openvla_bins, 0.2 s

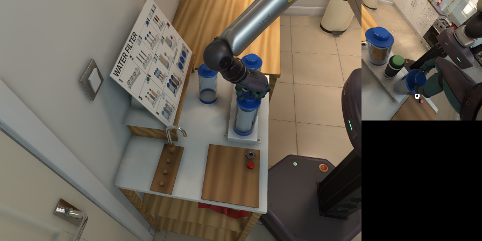R 222 -80 817, 9 56 83, 98 -19 1, 35, tips 16 22 124, 24 71 125, 6 72 125, -11 43 56, -22 42 51. Base. Camera 868, -9 -57 -82

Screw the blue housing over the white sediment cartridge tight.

128 128 128 130 144 151 56 127 113 132 129 137 130 128 136 130 128 128 128 128 128 128 128 128 128
